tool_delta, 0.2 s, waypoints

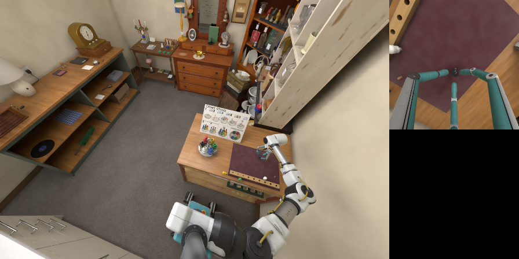R 587 1090 439, 0 100 0, 19 0 98, 34, tips 0 -24 200, 21 12 199, -21 12 200. Base. Camera 1957, 0 84 55, 100 1 0

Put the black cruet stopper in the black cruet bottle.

R500501505500500500499t500500500i500500500m500500500 B500500500
